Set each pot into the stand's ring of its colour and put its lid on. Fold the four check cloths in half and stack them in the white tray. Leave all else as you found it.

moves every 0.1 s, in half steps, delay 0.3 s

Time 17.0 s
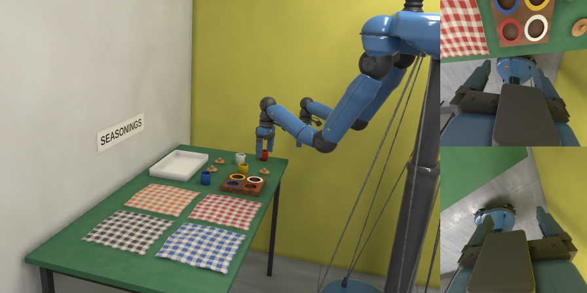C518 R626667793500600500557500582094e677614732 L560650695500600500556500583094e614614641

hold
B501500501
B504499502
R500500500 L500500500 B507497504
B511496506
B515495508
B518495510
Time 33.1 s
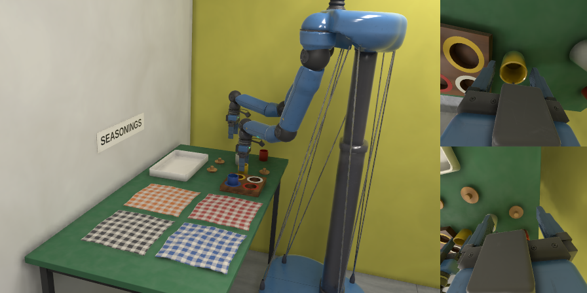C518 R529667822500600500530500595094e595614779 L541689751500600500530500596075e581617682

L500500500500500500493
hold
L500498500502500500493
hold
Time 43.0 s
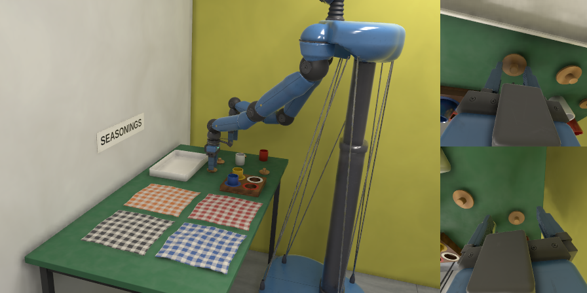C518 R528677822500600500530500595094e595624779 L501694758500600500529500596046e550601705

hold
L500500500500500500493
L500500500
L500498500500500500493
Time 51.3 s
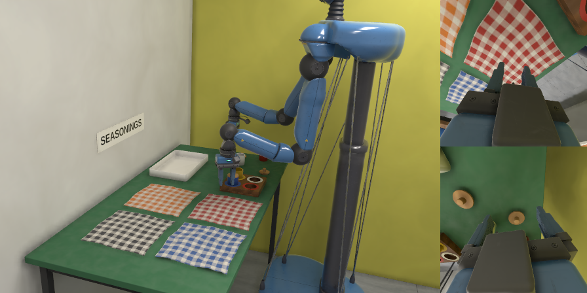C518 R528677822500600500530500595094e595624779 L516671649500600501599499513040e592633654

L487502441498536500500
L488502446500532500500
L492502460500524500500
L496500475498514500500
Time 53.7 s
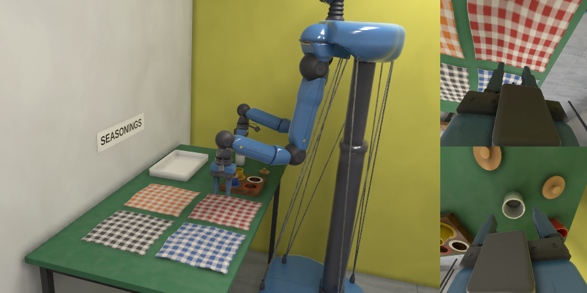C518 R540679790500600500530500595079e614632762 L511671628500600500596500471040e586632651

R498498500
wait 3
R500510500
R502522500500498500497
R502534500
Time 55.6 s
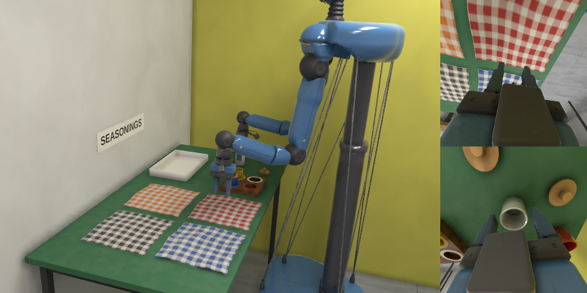C518 R540689790499600500529500596069e615632762 L511671628500600500596500471040e586632651

R500500500500500500493
hold
R500500500500500500493
hold
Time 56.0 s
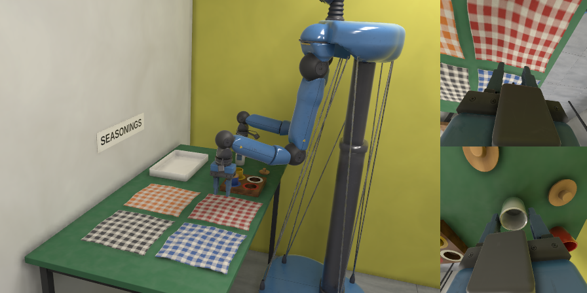C518 R540689790499600500529500596062e615632762 L511671628500600500596500471040e586632651

hold
hold
R500486500500500500493
R500470500
R500444498500500498500
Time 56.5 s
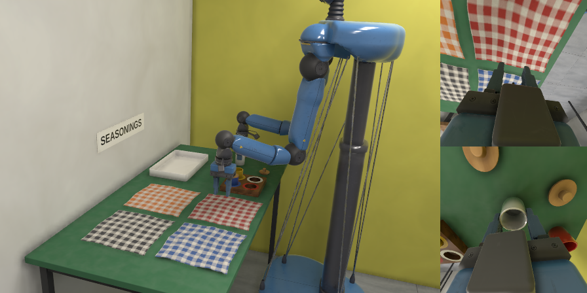C518 R540689790499600500529500596053e615632762 L511671628500600500596500471040e586632651

R501426492
R507436467
R513456439
R518478422
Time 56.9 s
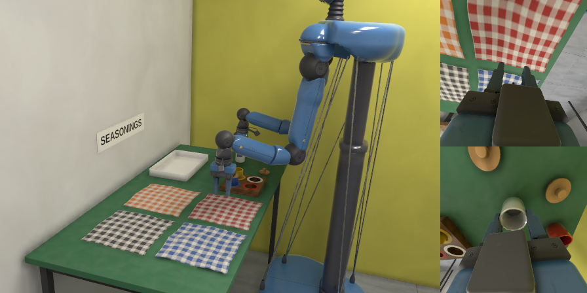C518 R540683790500600500529500596053e614632762 L511671628500600500596500471040e586632651

R517494416
R517500416
R517500416
R517500416498502500500
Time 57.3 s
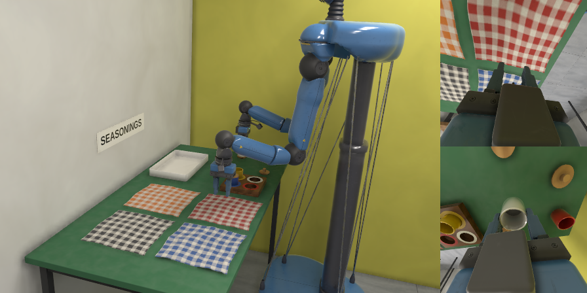C518 R542672779500600500529500596053e618632760 L511671628500600500596500471040e586632651

R517500414
R517500414
R517500414
R519500414
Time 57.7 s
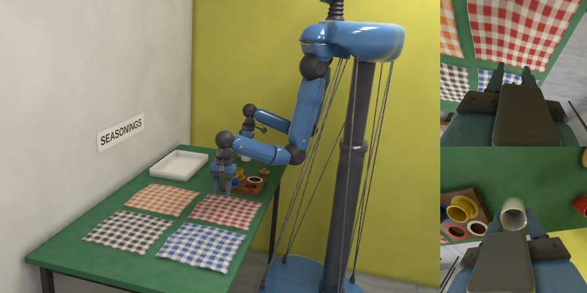C518 R546672757500600500530500595053e624633757 L511671628500600500596500471040e586632651

R519500416
R517500416
R515504415
R513522429
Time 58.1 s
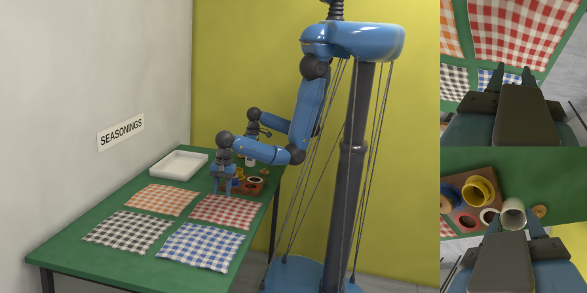C518 R550672740500600500530500595053e626633757 L511671628500600500596500471040e586632651

R510540447
R507542471
R502532490
R500516500
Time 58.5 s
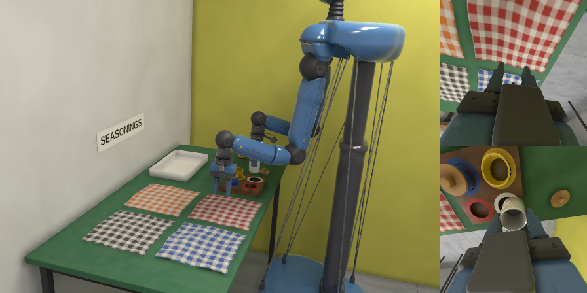C518 R554675723500600500530499595053e625633755 L511671628500600500596500471040e586632651

hold
hold
hold
R500502500
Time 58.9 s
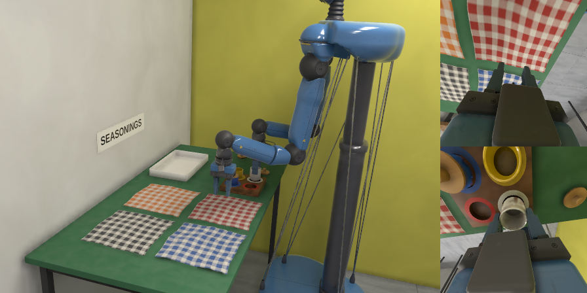C518 R555682719500600500530500595053e625633755 L511671628500600500596500471040e586632651

R500508500
R500512500
R500514500
R500514500
R500516500
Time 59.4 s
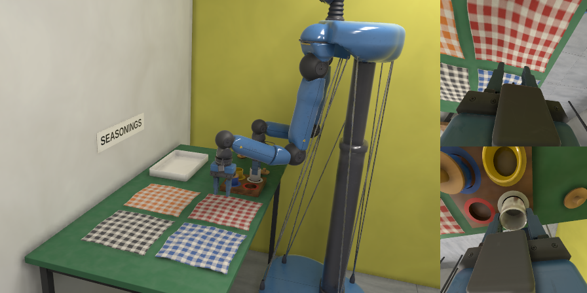C518 R555682719500600500530500595053e625633755 L511671628500600500596500471040e586632651

R500512500502500500500
R500508500
hold
hold
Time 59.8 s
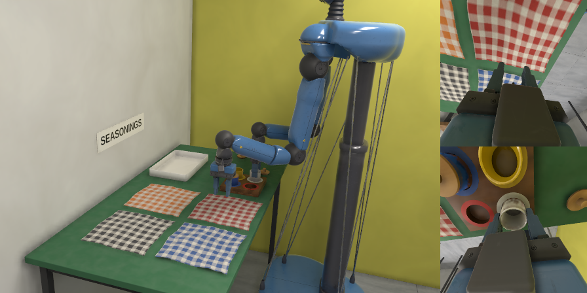C518 R555686719501600500530500595053e625633755 L511671628500600500596500471040e586632651

R500502500500500500519
hold
hold
hold
hold
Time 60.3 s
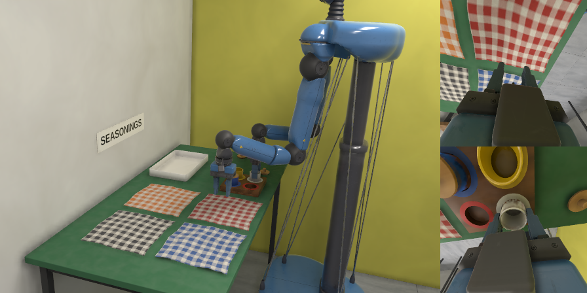C518 R555687719500600501530500595053e625633755 L512671628500600500596500471040e586632651

hold
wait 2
R502486500
R502470500
R503448509498498500500
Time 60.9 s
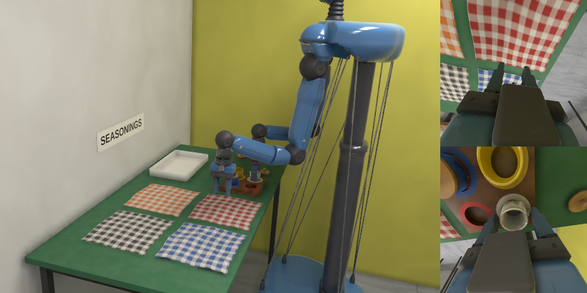C518 R554687719500600501530499595072e625633755 L511671628500600500596500471040e586632651

R505432523
R512452551
R519482576
R521498588
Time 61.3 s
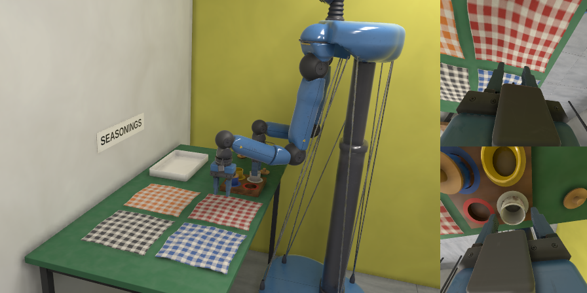C518 R555678721500600500529500596072e626633756 L511671628500600500596500471040e586632651

R520502590500500500503
R520502590
R520502590 L500500500
R520502590
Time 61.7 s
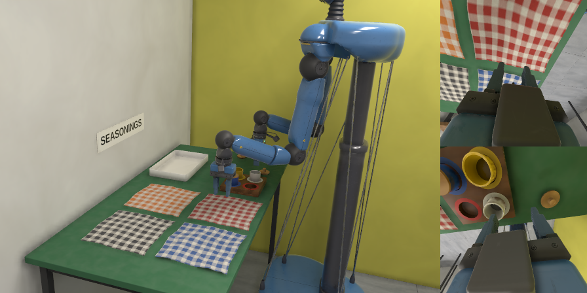C518 R558674735500600499529501596072e632633758 L511671628500600500596500471040e586632651

R518502590
R520502590
R520500590
R520502592
